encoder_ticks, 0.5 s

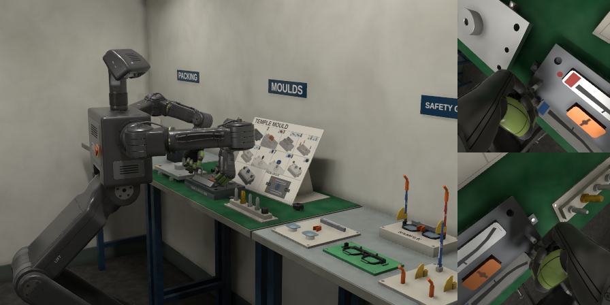R joints 93 24 -95 100 106 -92 142, 374 -24 55, -45 52 -73, 15 -76 -63, 0, tips 21 44 80, 16 53 126, 6 44 75, -10 40 66, -22 39 60. L joints 100 46 -103 115 109 -86 150, 351 132 56, -28 -62 -73, 7 -77 63, 0, tips 21 -44 80, 16 -53 126, 6 -44 75, -10 -40 66, -22 -38 59. Torso joints 316. Base. Camera -385 -1927 600, 38 90 -20, 92 -39 -1
3110,2322,964,3184,3259,1003,3659,0,21,44,80,16,53,126,6,44,75,-10,40,66,-22,39,60,3188,2574,871,3361,3287,1070,3750,0,21,-44,80,16,-53,126,6,-44,75,-10,-40,66,-22,-38,59,316,0,0,2048

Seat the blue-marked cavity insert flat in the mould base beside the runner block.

3109,2317,963,3184,3261,1013,3660,0,21,44,80,19,38,120,6,44,74,-10,40,66,-22,38,60,3048,2576,1040,3359,3230,980,3783,0,21,-44,80,19,-35,119,6,-44,75,-10,-40,67,-22,-38,59,319,0,0,2048
